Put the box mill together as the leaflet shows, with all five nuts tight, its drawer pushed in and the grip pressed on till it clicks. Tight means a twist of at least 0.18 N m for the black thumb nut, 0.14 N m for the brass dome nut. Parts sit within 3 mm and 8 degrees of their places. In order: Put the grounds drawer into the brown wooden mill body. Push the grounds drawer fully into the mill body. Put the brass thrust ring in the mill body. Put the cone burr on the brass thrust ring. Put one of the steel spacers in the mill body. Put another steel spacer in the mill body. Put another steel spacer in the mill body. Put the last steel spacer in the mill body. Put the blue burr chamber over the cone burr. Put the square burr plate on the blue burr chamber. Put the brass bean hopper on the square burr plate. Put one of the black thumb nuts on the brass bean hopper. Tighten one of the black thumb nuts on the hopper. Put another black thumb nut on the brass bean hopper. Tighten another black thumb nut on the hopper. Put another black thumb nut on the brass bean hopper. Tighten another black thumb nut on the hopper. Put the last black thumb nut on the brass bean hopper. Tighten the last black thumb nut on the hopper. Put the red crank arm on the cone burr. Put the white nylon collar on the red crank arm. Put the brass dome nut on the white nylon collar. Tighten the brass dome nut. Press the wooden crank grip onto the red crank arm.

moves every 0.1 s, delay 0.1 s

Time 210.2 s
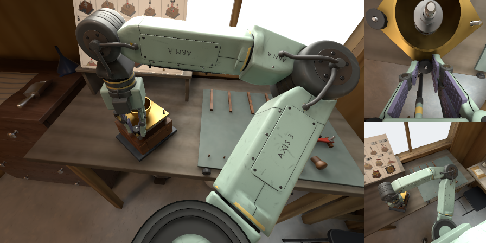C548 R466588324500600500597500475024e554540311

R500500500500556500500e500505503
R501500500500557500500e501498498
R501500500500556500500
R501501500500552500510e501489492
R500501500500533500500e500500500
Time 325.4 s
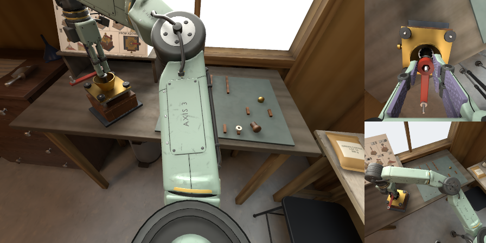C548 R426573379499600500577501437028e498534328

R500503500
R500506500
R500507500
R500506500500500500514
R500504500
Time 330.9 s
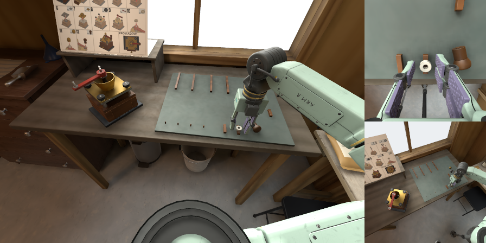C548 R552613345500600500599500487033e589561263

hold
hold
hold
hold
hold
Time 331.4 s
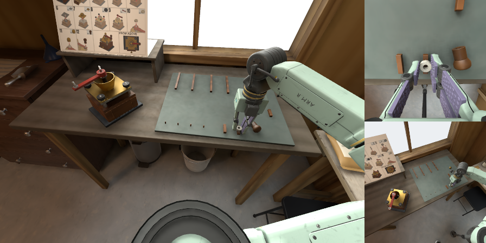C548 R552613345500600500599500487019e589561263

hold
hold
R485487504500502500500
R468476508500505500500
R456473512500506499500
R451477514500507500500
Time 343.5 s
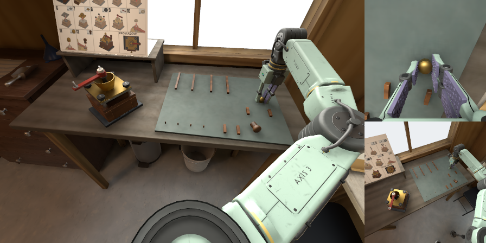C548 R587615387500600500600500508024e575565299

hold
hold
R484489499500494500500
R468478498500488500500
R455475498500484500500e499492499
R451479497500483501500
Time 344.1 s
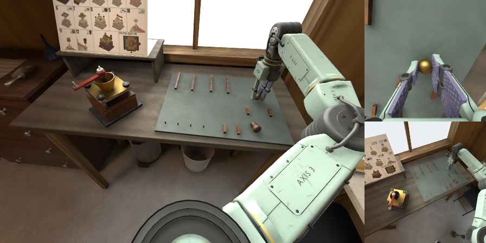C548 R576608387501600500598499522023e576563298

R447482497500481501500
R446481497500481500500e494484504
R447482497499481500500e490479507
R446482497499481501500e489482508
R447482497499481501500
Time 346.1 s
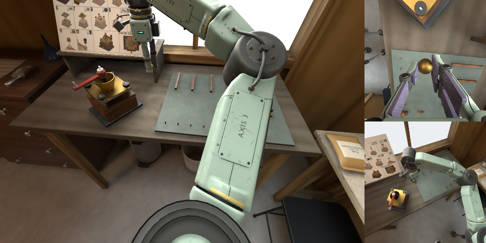C548 R465570381501600499497501600023e529541326

R446482497501481501500
R447483497500482500500
R448483498500482500500
R449483497501481500500
R455489497501484500500
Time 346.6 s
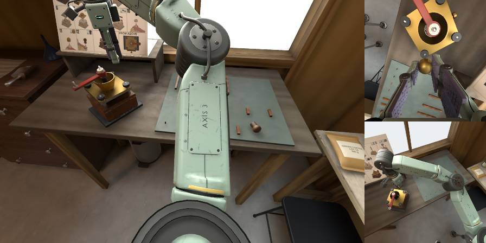C548 R437561379501600499463501593023e502537329

R466498498501488500500
R479508499501492501500
R490514500
R498511500
hold
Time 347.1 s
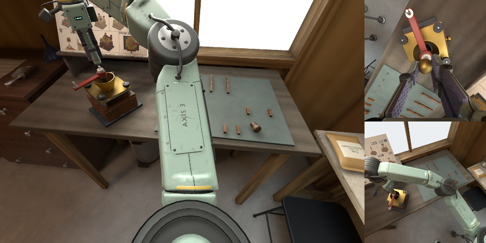C548 R427564378500600501452500588023e494538329

R500500500
hold
hold
R500503500
R500505500
R499507501
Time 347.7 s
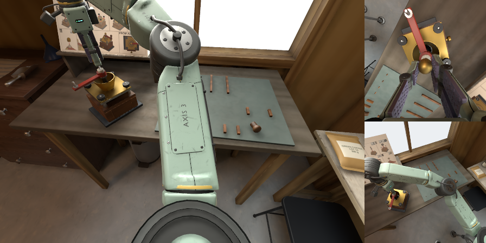C548 R427565378500600501452500588023e495539330

R499507501
R500507500
R500506500
R500504500
hold
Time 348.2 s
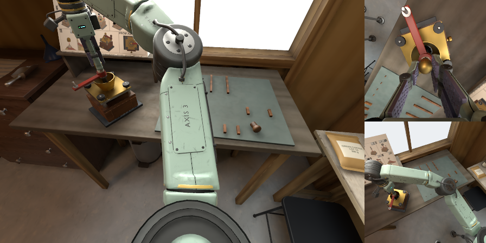C548 R427568379500600501452500588023e496540331

hold
R500500500
hold
R500502500
R500503500499503500500
R500503500499521500500
R500501500500541500500
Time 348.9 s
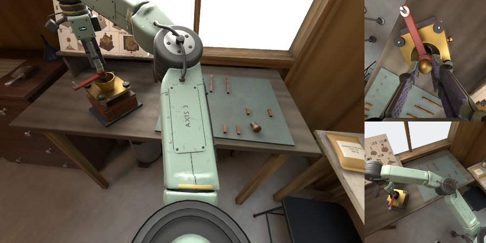C548 R427569379500600500463500593023e496541331

R499501500500551500500
R499501500500553500500
R499501500500554500500
R499501500500553500500
R499501500500552500500
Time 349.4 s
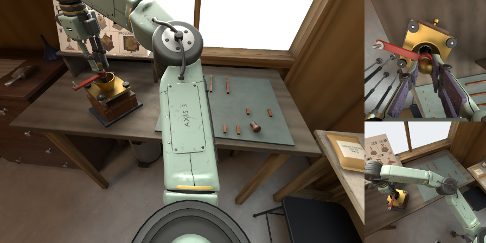C548 R426569379500600500553500585023e496538330

R499501500500553500500
R499501500500553500500
R499501500500554500500
R499501500500554500500
R499501501500553500500
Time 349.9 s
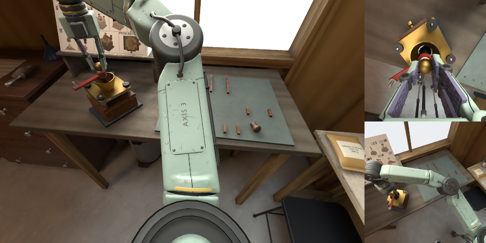C548 R426569379500600500600500505023e496535328

R499501501500553500500
R499501501500553500500
R499502501500553500500
R499502501500554500500e500500500
R500502501500553500500e500503502
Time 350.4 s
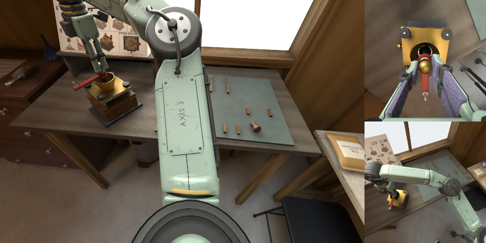C548 R426569379500600500561500421023e496533327

R500502501500552500500
R500502501500553500500
R500502501500550500512
R500502501500531500500
hold
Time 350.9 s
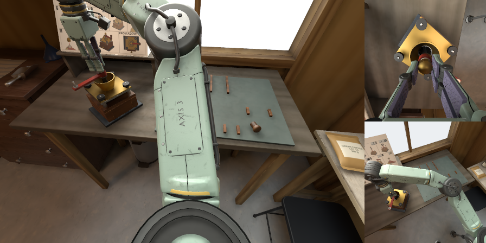C548 R426570379500600500482500402029e496531326

R500499500500502500500
hold
hold
hold
R500500500500478500500
R500500499500455500500
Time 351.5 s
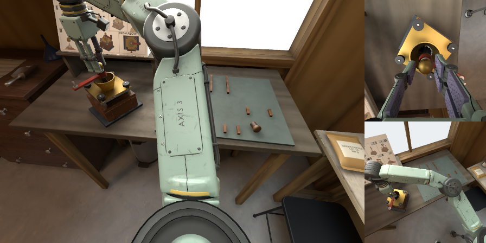C548 R426570379500600500482500402035e496531326

R500501499500444500500
R500501499500444500500
R500500500500444500500
R500500500500445500500
R500500500500445500500
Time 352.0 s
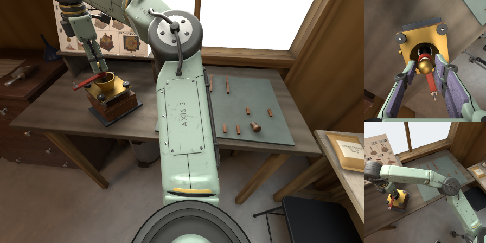C548 R426570379500600500572500431035e496535328

R500500500500444500500
R500500500500445500500
R501500500500446500500
R500500500500444500500
R500500500500445500500
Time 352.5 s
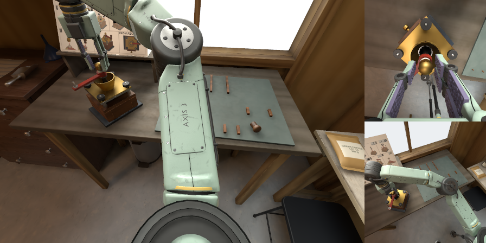C548 R426570379500600500597500524035e496538330

R500501499500444500500
R501501500500445500500
R501500500500445500500
R500499500500445500500
R500500500500445500500
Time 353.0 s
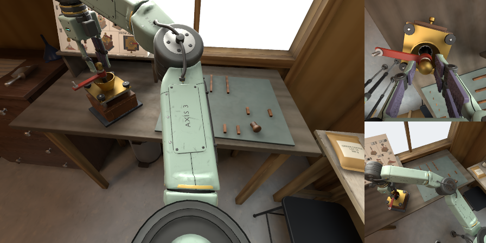C548 R427570379500600500532500595035e496541331

R500500500500445500500
R500501501500445500500
R500500500500445500500
R500500500500445500500
R500500500500445500500
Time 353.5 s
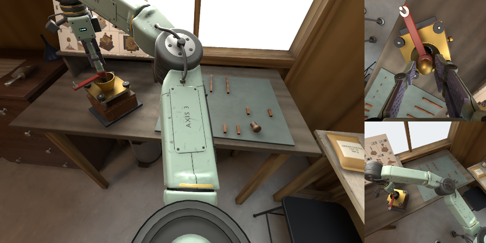C548 R427570379500600500431500572035e496543332

R500500501500444500500
R500500501500445500500
R499500500500444500500
R499500500500444500500
R500500500500444500500
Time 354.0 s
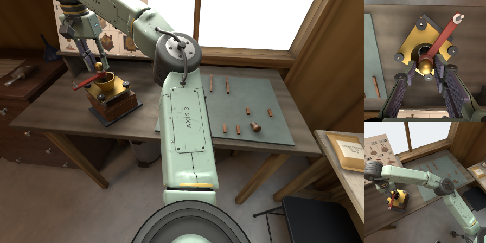C548 R426570379500600500401500489035e495545332

R500500500500448500464
R500500500500467499500
R500500500500487499500
hold
hold
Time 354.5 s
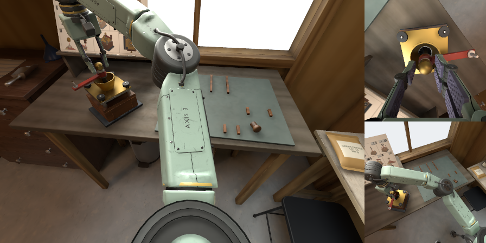C548 R426570379501600500424500435035e494545333

hold
hold
hold
hold
hold
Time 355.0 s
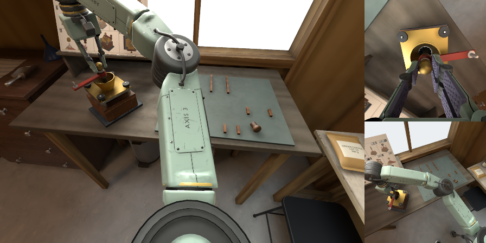C548 R426570379500600500424500435024e494545333

R500500500500504500500
R500500500500522500500
R500500500500543500500
R500500500500554500500
R500500500500556500500
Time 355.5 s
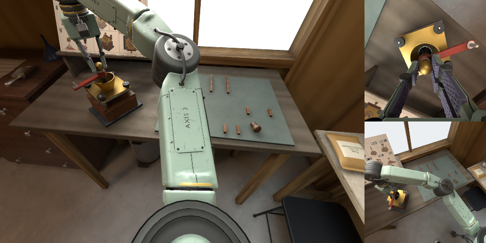C548 R426570379500600500404500471023e495544332

R500500500500556500500
R500501500500557500500e502500500
R500501500500557500500
R500501500500557500500
R500501500500556499500
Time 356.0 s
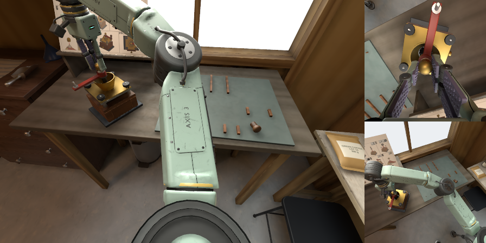C548 R427570379500600500425500566023e496543332

R500501500500556499500
R500501500500555500500
R500501500500557500500
R500501500500556500500
R499501500500556500500
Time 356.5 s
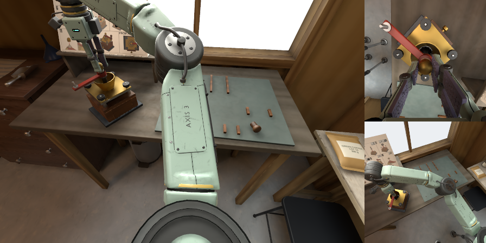C548 R427570379500600500517500599023e496541331

R499501500500556500500
R499501500500557500500
R499501500500557500500
R499501500500556500500
R499501500500556500500
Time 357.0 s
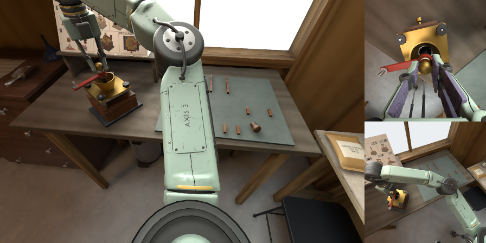C548 R426570379500600500592500539023e496538330

R499501500500557500500
R499501500500555500500
R499501500500555500500
R500501500500557500500
R500501500500556500500
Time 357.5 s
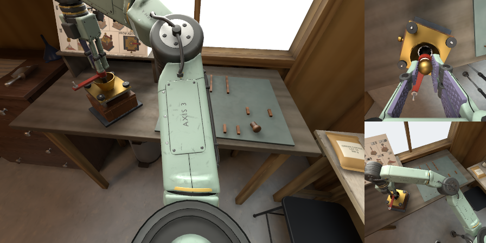C548 R426570379500600500581500442023e496534328

R500501501500556500500
R500501501500556500500e499497498
R500501501500556500500
R500501500500552500512
R500501500500535500500
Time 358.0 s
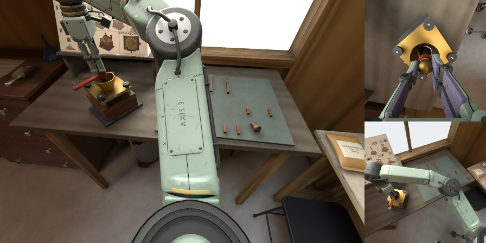C548 R426570379500600500495500400023e496532326

R500501500500514500500
hold
hold
hold
hold
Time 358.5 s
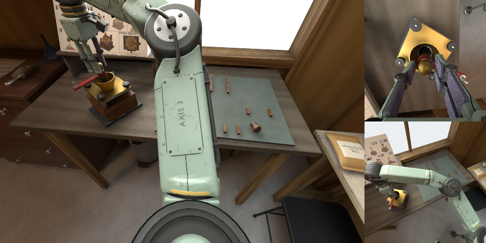C548 R426570379500600500474500403036e496531326

hold
R500500500500478500500
R499500500500455500500
R500500500500444500500
R500500500500445500500
R500500500500444500500
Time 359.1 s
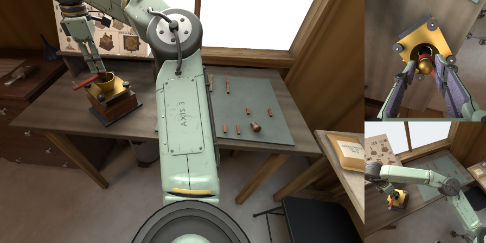C548 R426570379500600500543500410035e496534327

R500500500500444500500
R500500500500444500500
R500500500500444500500
R500500499500445500500
R500500499500444500500
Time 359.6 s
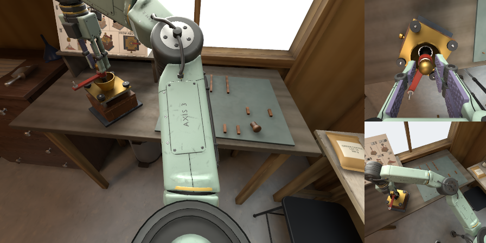C548 R426570379500600500599500489035e496537329

R500500500500444500500
R500500500500443500500
R500500500500444500500
R501500500500444500500
R500500500500444500500
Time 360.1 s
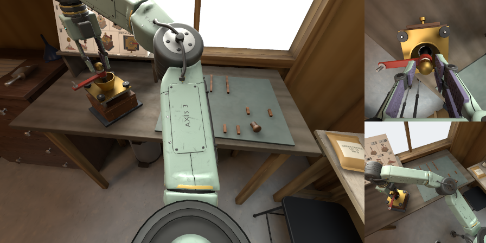C548 R426570379500600500561500580035e496540331

R500500500500445500500
R500500500500444500500
R501500501500445500500
R500500500500443500500
R500500500500443500500
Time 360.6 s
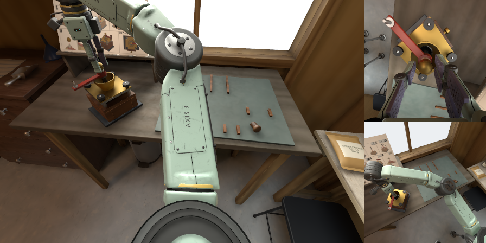C548 R427570379500600500465500594036e496542332

R500500500500444500500
R500500501500445500500
R499500500500445500500
R500500500500444500500
R500500500500445500500
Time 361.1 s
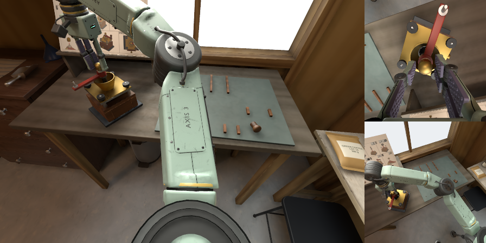C548 R426570379500600500402500520036e495544332

R500500501500444500500
R499500500500444500500
R500500500500448500464
R500500500500467500500
R500500500500487500500
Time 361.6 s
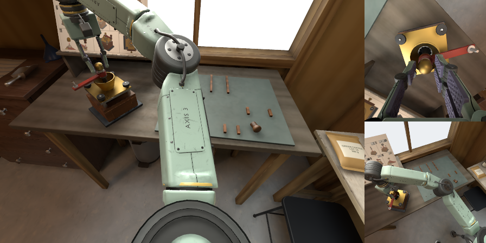C548 R426570379500600500423500436030e494545333

hold
hold
hold
R500500500500504500500
R500500500500523500500
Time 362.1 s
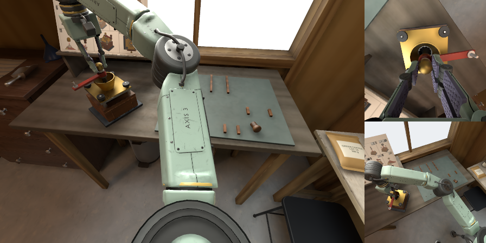C548 R426570379500600500423500436024e494545333

R500500500500543500500
R500500500500554500500
R500500500500556499500
R500500500500557499500
R500500500500556499500
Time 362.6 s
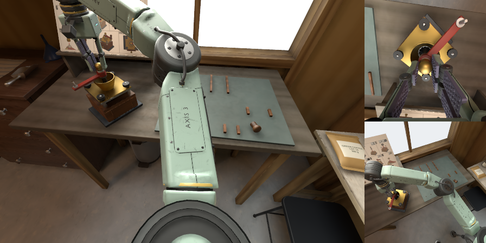C548 R426570379500600499402500521024e495544332

R500500500500556499500e501499499
R500500500500556499500
R500500500500556499500
R500500499500557499500
R499500500500556499500
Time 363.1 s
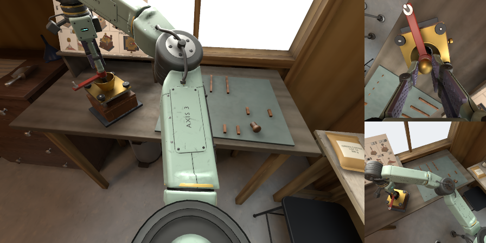C548 R427570379500600500466500594024e496543332

R499500500500556499500
R499500500500555500500
R499500500500556500500
R499500500500556500500
R499500500500557500500
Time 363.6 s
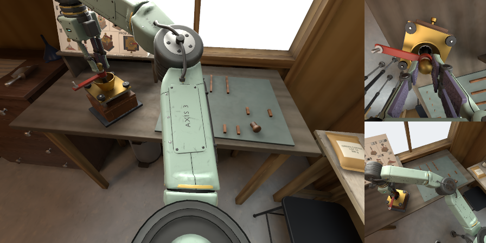C548 R426570379501600500570500572024e496540330

R499500500500555500500
R499500500500556501500
R499500500500556501500
R499500501500555500500
R499500501500556500500
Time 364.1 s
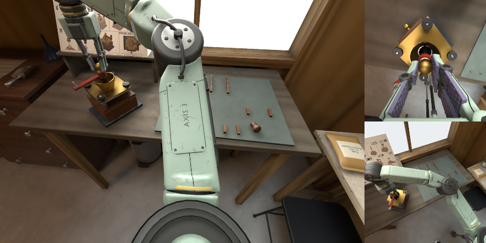C548 R426570379501600500599499490023e496537329

R499500501500557500500
R499500501500556500500
R499501501501556500500e501497498
R500501501501555500500
R500501501500557500500
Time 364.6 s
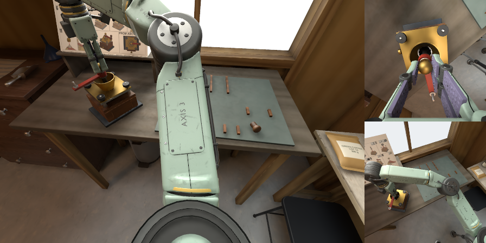C548 R426570379501600500543499410023e496534328

R500501501501556500500
R500501501501553500512
R500501501500534500500
R500500501500513500500
R500500500
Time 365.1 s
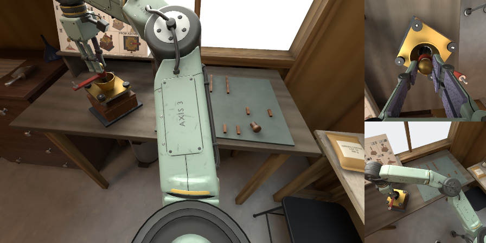C548 R426570379500600499474499403034e496532326

R500500499501500500500
hold
hold
hold
R500499500500477500500
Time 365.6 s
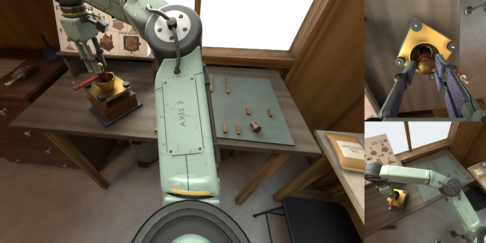C548 R426570379500600500477500403036e496532326

R500499500500455500500
R500500500500445500500
R500501500500443500500
R500500500500444500500
R500500500500444500500
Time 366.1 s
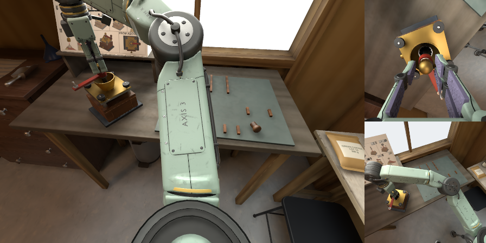C548 R426570379500600500561500421036e496535328

R500500500500444500500
R500500499500444500500
R500500499500445500500
R501500500500444500500
R501500500500443500500
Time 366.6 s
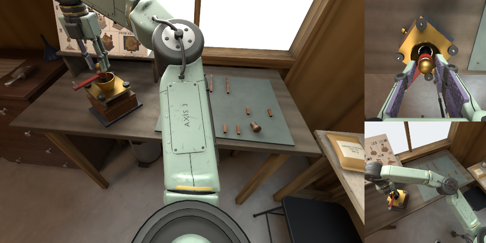C548 R426570379500600500599500511036e497538330

R500500500500444500500
R500500500500444500500
R500500500500444500500
R500500500500444500500
R500500500500444500500
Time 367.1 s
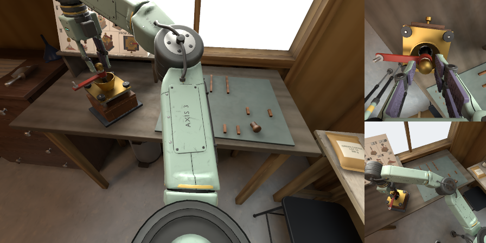C548 R427570379500600500543500590036e496541331

R500500500500444500500
R500500501500444500500
R500500500500443500500
R500500500500443500500
R500500500500443500500
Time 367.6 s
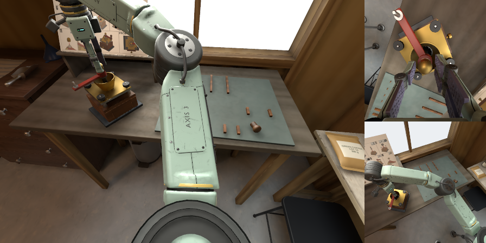C548 R427570379500600500446500584036e496543332

R500500501500445500500
R500500501500444500500
R500500500500444500500
R500500500500445500500
R500500500500444500500
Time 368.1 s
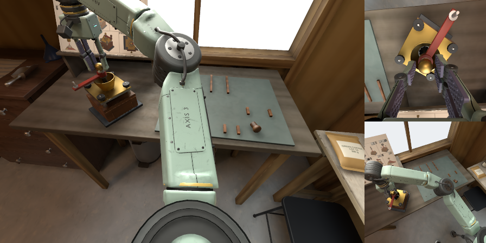C548 R427570379500600500401500489036e495545332

R500500500500445500500
R499500500500447500464
R499500500500466500500
hold
R500500500500498500500
